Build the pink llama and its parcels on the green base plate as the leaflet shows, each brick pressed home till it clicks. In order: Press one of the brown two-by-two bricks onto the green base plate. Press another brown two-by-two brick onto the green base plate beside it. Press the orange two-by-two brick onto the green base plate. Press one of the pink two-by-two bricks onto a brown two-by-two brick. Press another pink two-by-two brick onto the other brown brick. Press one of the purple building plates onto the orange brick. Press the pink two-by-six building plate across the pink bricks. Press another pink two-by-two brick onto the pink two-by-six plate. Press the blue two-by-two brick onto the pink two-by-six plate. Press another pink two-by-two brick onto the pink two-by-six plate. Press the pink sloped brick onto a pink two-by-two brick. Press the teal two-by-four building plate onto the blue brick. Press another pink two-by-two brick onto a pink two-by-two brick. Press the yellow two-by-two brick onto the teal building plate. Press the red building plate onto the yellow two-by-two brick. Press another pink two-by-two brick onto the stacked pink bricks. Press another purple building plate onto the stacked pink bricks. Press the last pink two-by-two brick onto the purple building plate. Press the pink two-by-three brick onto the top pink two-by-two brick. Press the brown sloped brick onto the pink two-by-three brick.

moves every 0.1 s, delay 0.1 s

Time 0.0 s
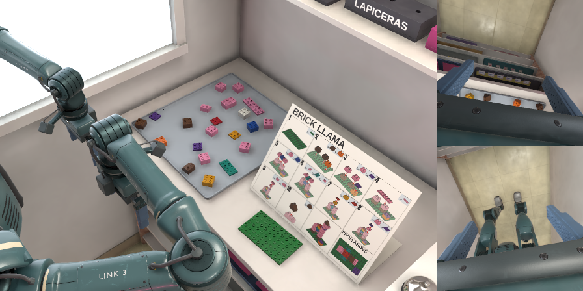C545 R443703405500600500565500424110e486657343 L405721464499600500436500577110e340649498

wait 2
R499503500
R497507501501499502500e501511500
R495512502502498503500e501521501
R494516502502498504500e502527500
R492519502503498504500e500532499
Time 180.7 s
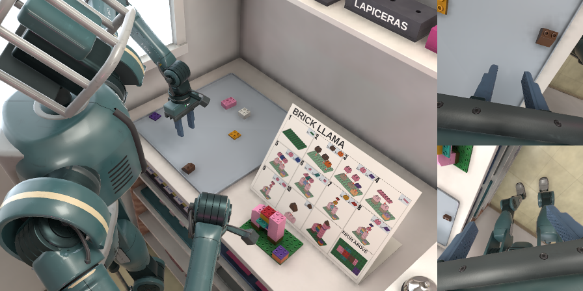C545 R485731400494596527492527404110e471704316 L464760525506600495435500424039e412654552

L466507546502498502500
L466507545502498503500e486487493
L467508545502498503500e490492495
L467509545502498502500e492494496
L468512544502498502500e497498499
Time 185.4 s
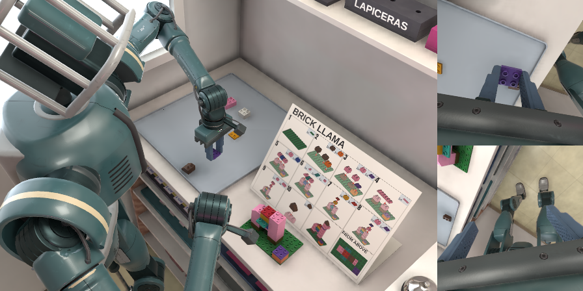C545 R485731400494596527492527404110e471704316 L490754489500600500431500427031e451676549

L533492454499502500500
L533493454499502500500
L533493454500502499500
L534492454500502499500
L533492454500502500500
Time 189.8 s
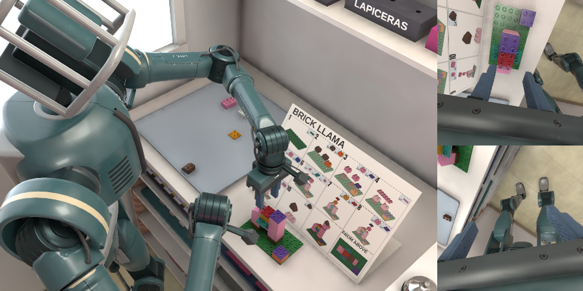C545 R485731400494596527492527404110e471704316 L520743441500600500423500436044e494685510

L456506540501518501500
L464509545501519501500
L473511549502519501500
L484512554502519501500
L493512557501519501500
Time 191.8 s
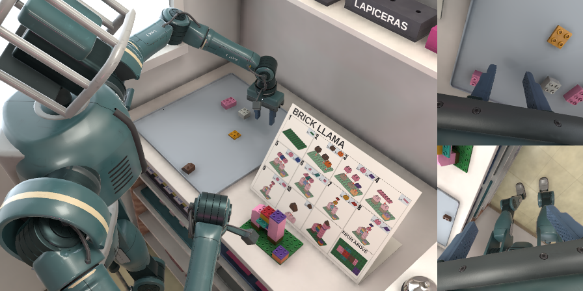C545 R485731400494596527492527404110e471704316 L533764540504600506421500561044e460677546

L550511511501513499500
L537514507501508499500
L521515503501504500500
L509510501
hold
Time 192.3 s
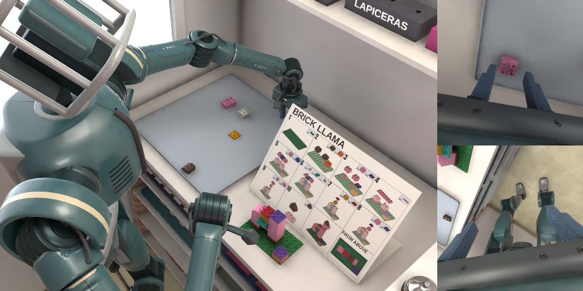C545 R485731400494596527492527404110e471704316 L551770545506600506432500573044e479686530

L501501500
hold
hold
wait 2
L499500500
hold
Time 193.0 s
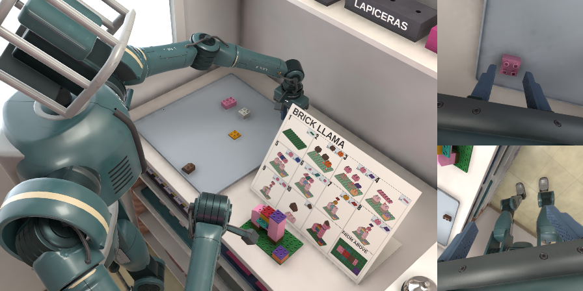C545 R485731400494596527492527404110e471704316 L552771545506600506432500573044e480687528

L499500500
hold
hold
hold
L501507501
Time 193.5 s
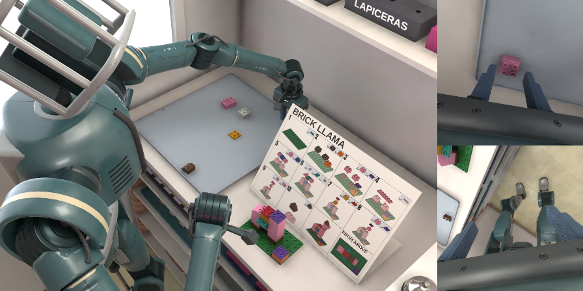C545 R485731400494596527492527404110e471704316 L552771545506600506432500573044e480687529

L503513502
L503518501
L502517500
L500512500
L500506500
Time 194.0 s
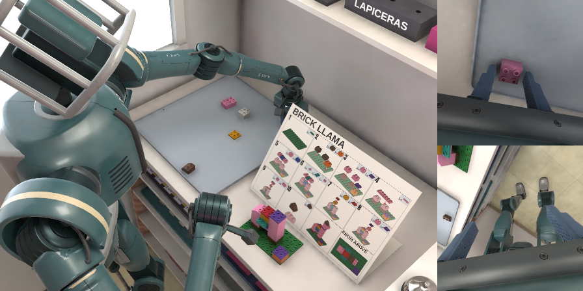C545 R485731400494596527492527404110e471704316 L552778545506600506432500573044e483691523

L500502500
hold
hold
L500500501500500500460
L500500500500500500460
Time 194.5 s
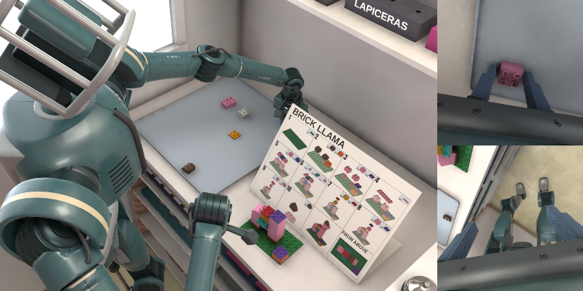C545 R485731400494596527492527404110e471704316 L552779545506600506432500573043e484692522

L500500500500500500462
hold
hold
hold
L500492499
L498483499
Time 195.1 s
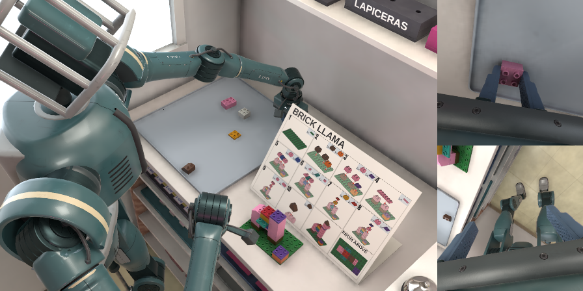C545 R485731400494596527492527404110e471705316 L552779545506600506432500573030e483692523

L490474498500499500500
L481471496500498500500
L470473494500495500500
L457480490499490500500
L447486486499485500500
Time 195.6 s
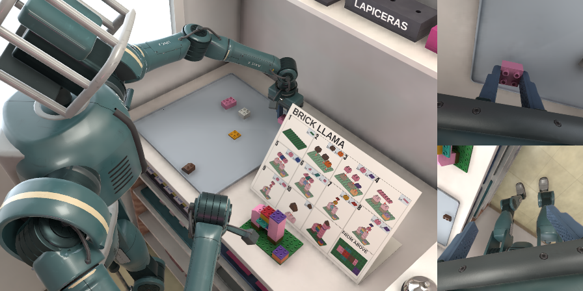C545 R485731400494596527492527404110e471704316 L545767544506600507430499571030e473683537

L444491483499482500500
L447493477499481501500
L452493469499481501500
L459492461500482501500
L467491453500482500500
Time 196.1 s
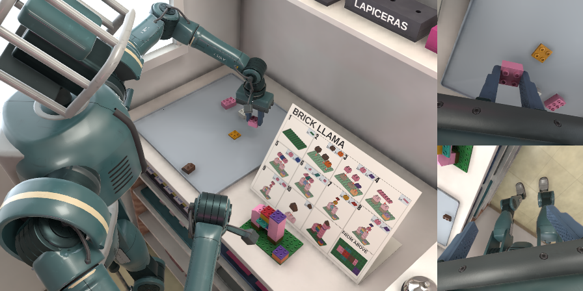C545 R485731400494596527492527404110e471705316 L519761533504600508412500547030e451674550

L476490448499481500500
L483489446499481500500e512501496
L487489444500481501500e522504492
L489488443500481501500e526506490
L489488442499481500500e529510486
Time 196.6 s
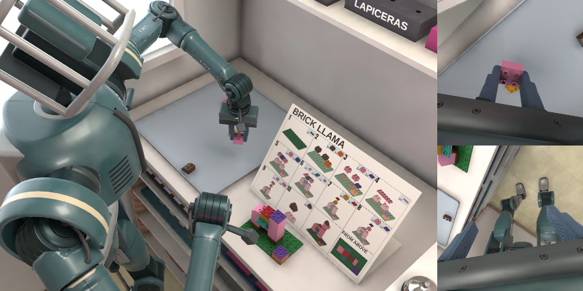C545 R485731400494596527492527404110e471704316 L506755507502600509401500516030e453674549

L489488443499481500500e531509484
L489489443500481500500
L491489443500481500500
L495489442500481500500
L502489443499481500500
